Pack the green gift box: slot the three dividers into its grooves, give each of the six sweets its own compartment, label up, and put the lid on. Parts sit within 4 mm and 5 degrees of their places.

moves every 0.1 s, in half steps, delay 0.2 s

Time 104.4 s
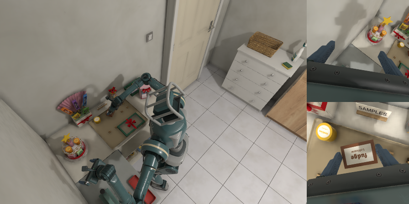C553 R408854496453587513526499597085e495782530 L411768329429567521529500596110e480793289

R567484590501506502500e589488551
R565482591501514502500e587492542
R563478596500522503500e582494533
R559476599501530504500e579492526
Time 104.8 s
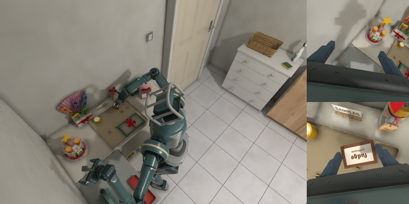C553 R422850515452587515529500596085e513779541 L411767329429567521529500596110e481792289

R553474602503534503500
R547478604501534502500
R536482610499532498500
R532490614497532497500
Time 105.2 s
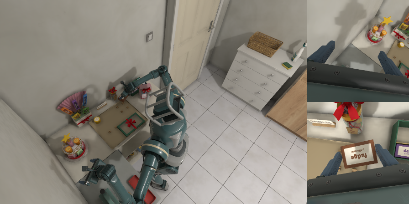C553 R434845536455585525548500588085e529779546 L411768329429567521529500596110e480793289

R526498613497532497500e515500503
R522508611499530496500e506496501
R518520600500518497500
R514528579
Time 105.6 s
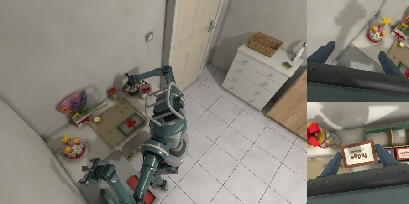C553 R440844560463587534568500574085e533779547 L411767329429567521529500596110e480792289

R509530552
R506528529501500502500
R502516512
hold
